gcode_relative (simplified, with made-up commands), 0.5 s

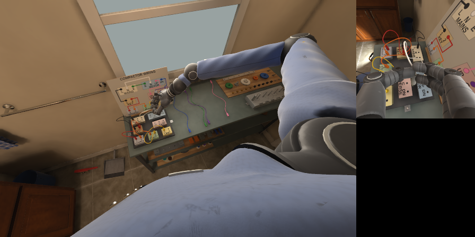R 653 -39 1034, 17 64 -75, 98 -21 4, 0, tips 0 -13 160, 15 2 158, -15 10 161. Base. Head -19 58. Camera 121 -30 1733, 49 -17 -85, -33 -94 0

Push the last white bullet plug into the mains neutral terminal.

G91 G1 X44.8 Y103.6 Z-17.4 A19.1 B-1.7 C-1.8 S0.0
M100 (thumb) 0.0 2.1 -2.0
M100 (index) 0.0 -1.1 -1.1
M100 (middle) 0.0 -1.1 -1.0
